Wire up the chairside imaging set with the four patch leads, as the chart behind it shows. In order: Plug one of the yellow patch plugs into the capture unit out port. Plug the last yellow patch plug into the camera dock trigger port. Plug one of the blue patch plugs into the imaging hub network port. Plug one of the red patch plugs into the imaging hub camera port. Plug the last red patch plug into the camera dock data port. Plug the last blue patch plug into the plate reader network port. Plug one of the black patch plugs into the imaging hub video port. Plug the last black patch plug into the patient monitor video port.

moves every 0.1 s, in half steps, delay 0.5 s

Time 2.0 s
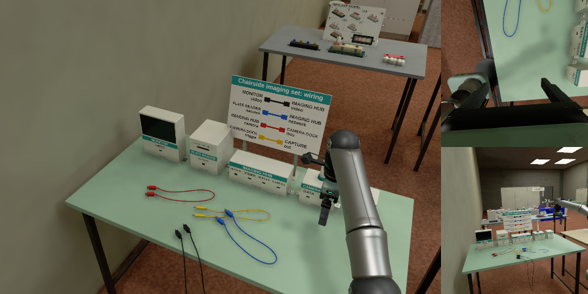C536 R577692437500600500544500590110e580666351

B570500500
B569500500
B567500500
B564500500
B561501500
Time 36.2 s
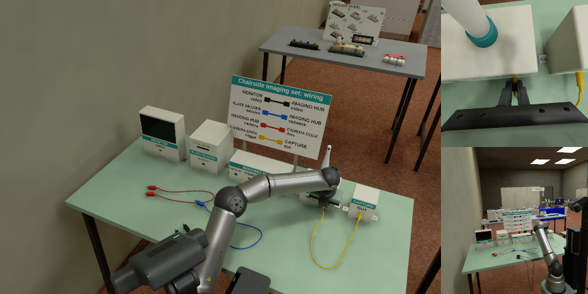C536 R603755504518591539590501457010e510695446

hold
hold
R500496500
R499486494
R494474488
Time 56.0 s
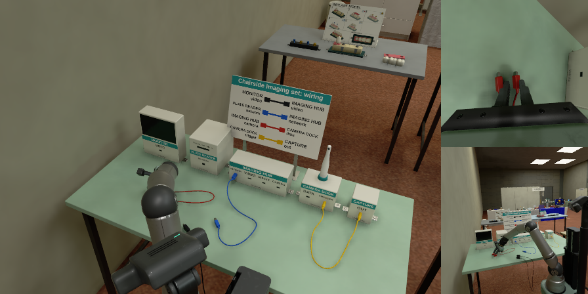C536 R430762535460578548505450586019e461676426

R498506509466500502500
R500504510465500503500
R501506508463500502500
R501506508464500500500e489548554
R501506506466500502500
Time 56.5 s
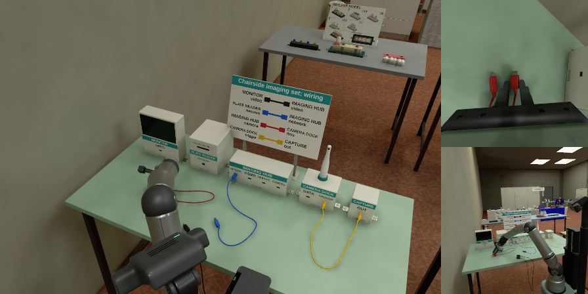C536 R430763538460580544506454588019e460679430

R500508503468500503500
R502512501479500501500
R502516501
R500512500
hold
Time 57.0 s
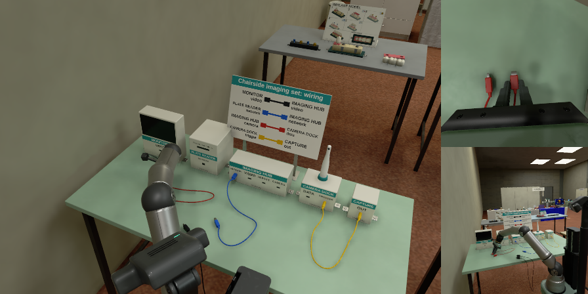C536 R430763540459590516506485599017e457689443

hold
R503478500500502500492
R506448499500506500492
R514414495500514500492
R522400494500522500500
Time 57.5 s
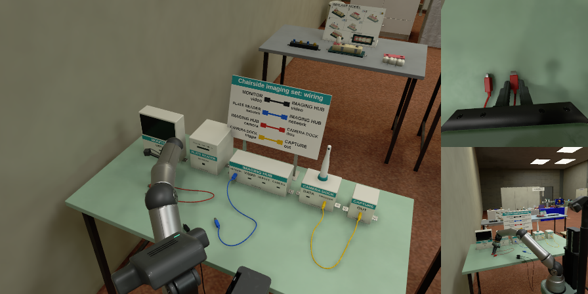C536 R430765540458591502506500600017e457696450

R533400490500528500500
R545412487500532500500
R565434481500534500500e512460454
R582458475500534500500
R589482472498536499500
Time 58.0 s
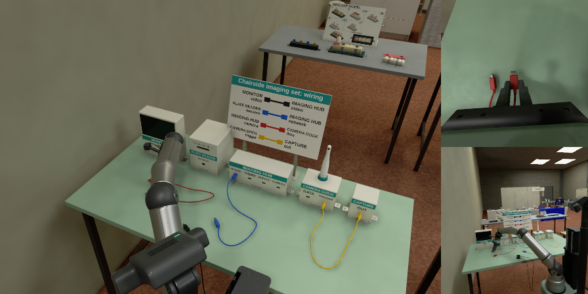C536 R432755540458591504511500599016e458693448

R592496472498538499500
R589502472500538500500
R589502472500540500500
R589504472498540499500
R589504472498540499500
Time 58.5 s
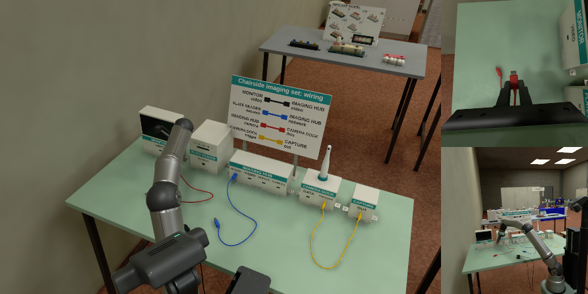C536 R447734536461590517541500591016e463682435

R589502472501542498500
R589502472501542498500
R589502472498540499500
R588504474498540499500
R589504472500542500500e505492481
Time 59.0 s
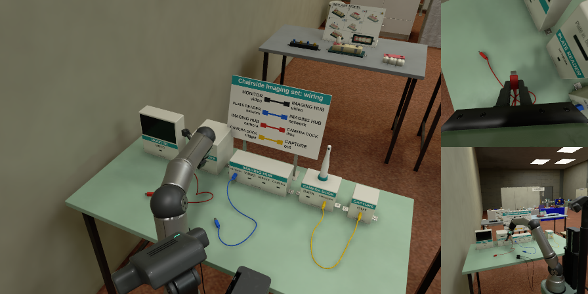C536 R472734528470590530571501570016e468673423

R589502470500542500500
R589502470498540499500
R593504470498538499500
R593504470500538500500
R594504469500538500500
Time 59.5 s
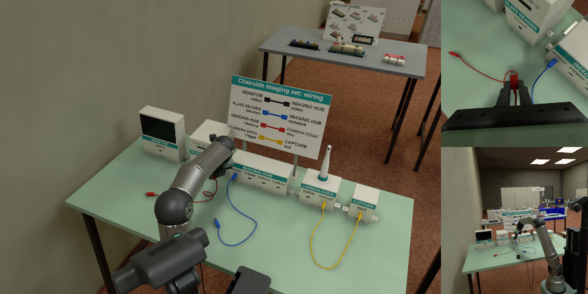C536 R497735520484591539593500537016e473669414

R594504469501536498500
R596510473501536498500
R594524486500534500500
R589544505498532499500
R568566529498528499500
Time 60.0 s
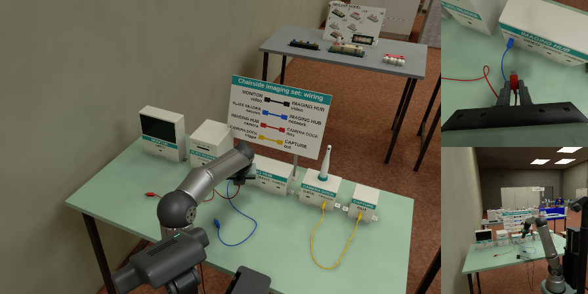C536 R522736512500591542600501499016e475668411

R545576550500522500500
R531564554501514498500
R522542544
R511518526
hold
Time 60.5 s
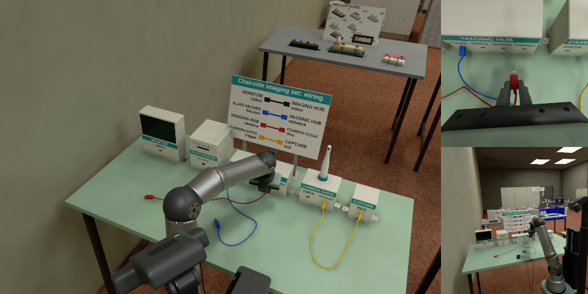C536 R548741508514591540594500467016e478671421

R499500502
hold
hold
R504498505504498498500e499502502
R507498510508498496500
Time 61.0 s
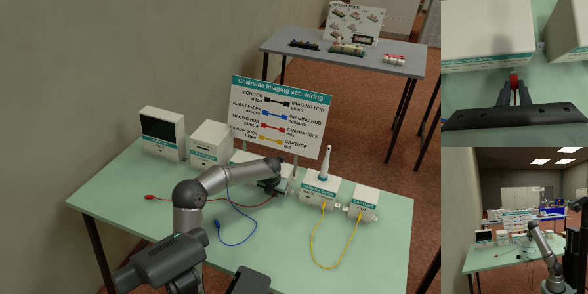C536 R556755519519591538590500456016e480681437

R507500513
R507500510503500500500
R504502508
R504500508
R503500510501500498500
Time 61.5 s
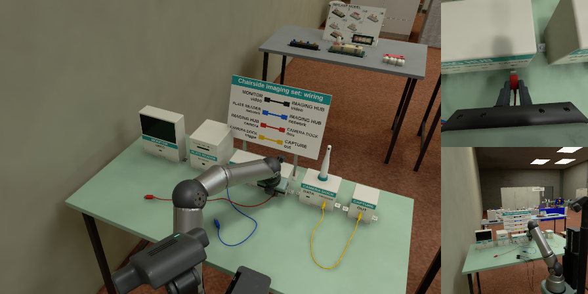C536 R557755520519590540590500457016e480681438

R504498511504500498500
R504498511
R505498514504500498500
R505498516505500496500
R507500518
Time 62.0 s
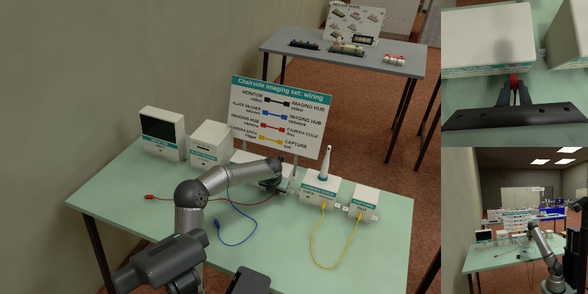C536 R558756522519589542590500457016e481682439

R507498518
R505498516
R507500518
hold
hold
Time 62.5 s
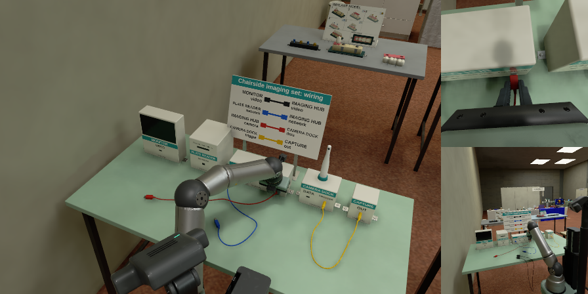C536 R559756523520588543590500456016e482683440

R501500508
R497500500
hold
R498500499503498500515
hold
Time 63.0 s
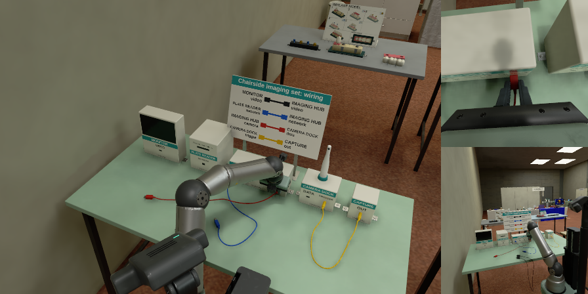C536 R559755524520589542590500457016e482684441

hold
hold
R498498499
R496488495
R493474487
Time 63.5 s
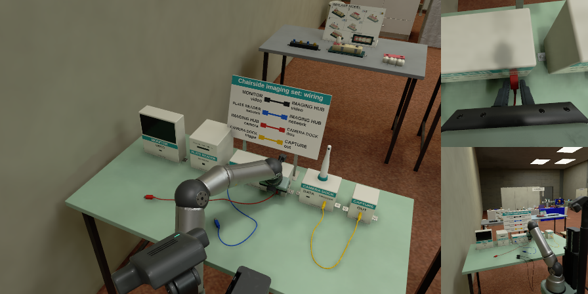C536 R559756524521587544590500457031e482682439

R483460479
R470450477500498500500
R447438474500488500500
R427436474497478500488
R409452484497472500500
R401472497497468500500e483478447
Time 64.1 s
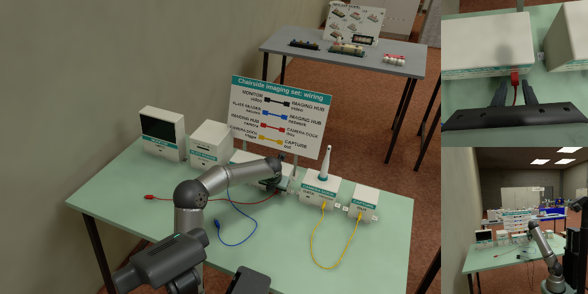C536 R558752522521587545590500457031e481681437

R398486508497464500500e486484462
R400496512499462502500e493490472
R402502513499460502500
R402502513497458500500
R405500513497458500500
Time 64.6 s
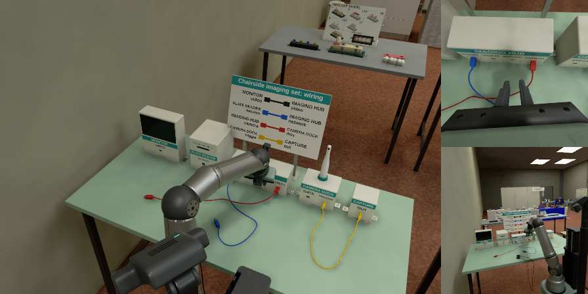C536 R539737516513587547596500474019e476672421

R405498513497458500500
R406500511500458500500
R407502510500458500500
R409500511497458500500
R407500512497456500500
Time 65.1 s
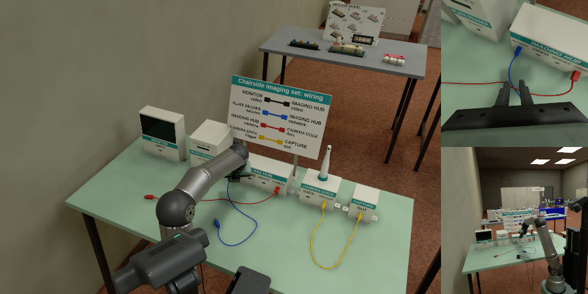C536 R512736519495588546599500511019e474669413

R409500511498456499500
R407500510498458499500
R406502511497458500500
R406500511500458500500
R404500510500460500500
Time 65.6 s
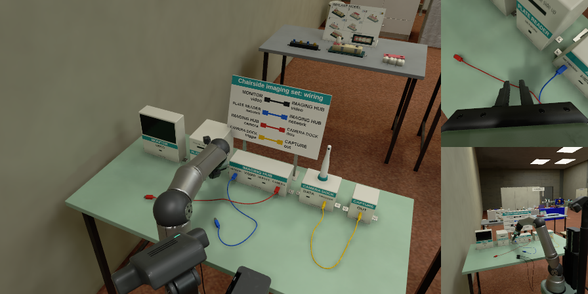C536 R485736522477589539587500550019e472669414

R403502509498462499500
R403516509498462499500e466522534
R404528510500464500500
R411550508500468500500
R424566504500472500500
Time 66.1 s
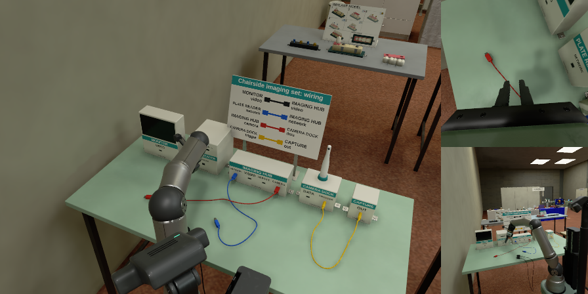C536 R460736525465590526560500580019e468672420

R442564503500480500500
R465552503500490500500
R484528501500496500500
hold
R501500498
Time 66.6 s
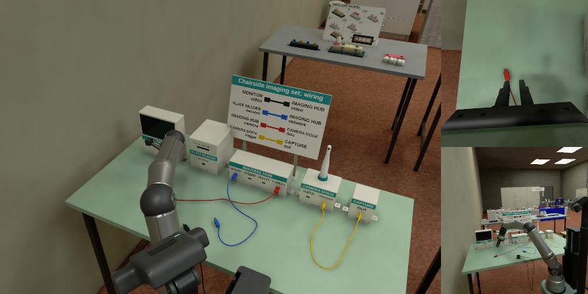C536 R434745527460591512530500595019e459679430

hold
R501502498500500500511
R503512487500496500500
R507522475500494500500
R507526478502494501500
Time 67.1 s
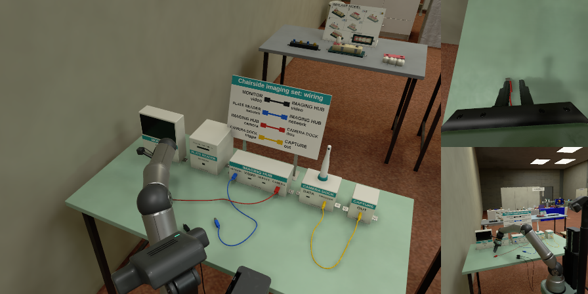C536 R427754528459591509522500597019e456683434

R504526485502494501500
R502526494
R501526498
R500520500
R500512500
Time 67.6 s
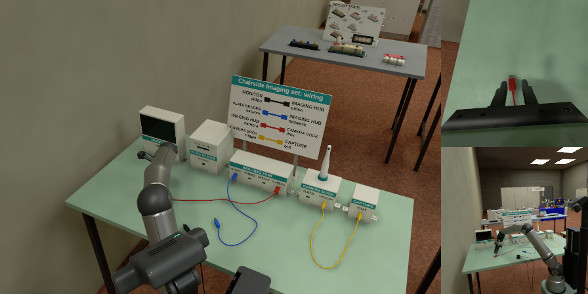C536 R428757524459591508519500598030e456681433

hold
R500502500
R500500500500500500492
hold
hold
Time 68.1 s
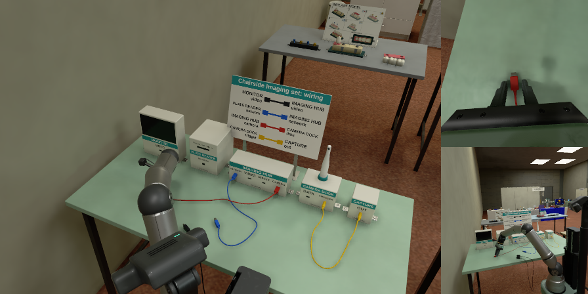C536 R428764523458590508517500598030e457681433

hold
R500500500500500500493
R500504500
R500508500
R500510500
R500512500
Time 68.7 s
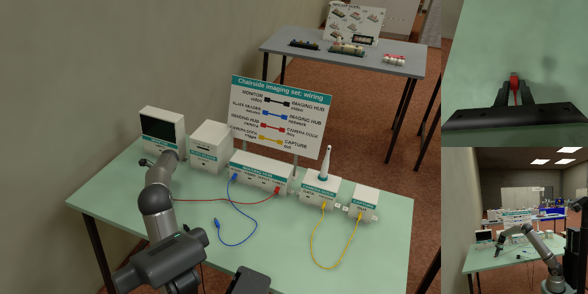C536 R428764523458590508517500598022e457682433

hold
hold
hold
R502480501500500497492
R505448504500504497492
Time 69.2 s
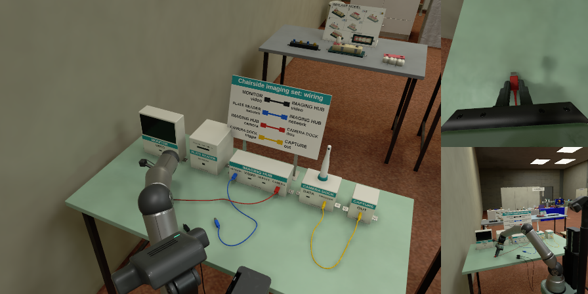C536 R429765523458590508517500598017e457682433

R516412509500512500492
R529398515500518500500
R549402515500524500500
R568418509500526500500
R588442504499528502500e521484479
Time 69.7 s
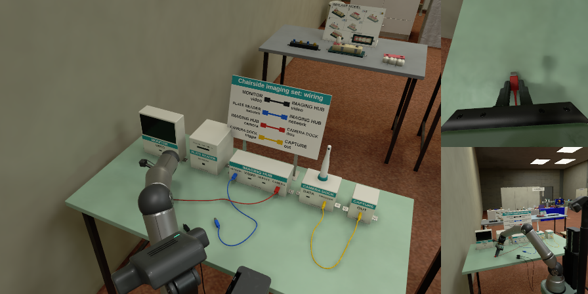C536 R429764523458591508517500598016e457682433

R600466498499530502500
R606484493500532500500
R610494491501534498500
R606498490500534500500
R604500489500534500500
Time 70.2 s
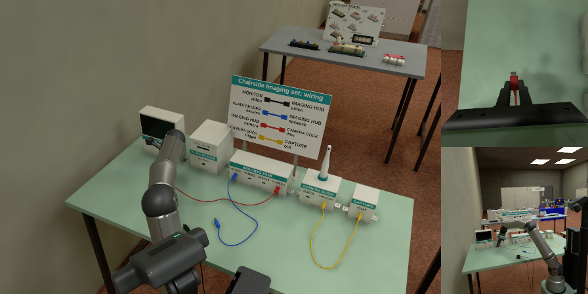C536 R440739526461591515535499594016e462677427

R604500489500534500500
R603500488500536500500
R604502486498538499500
R602500482498536499500
R600500478501536498500
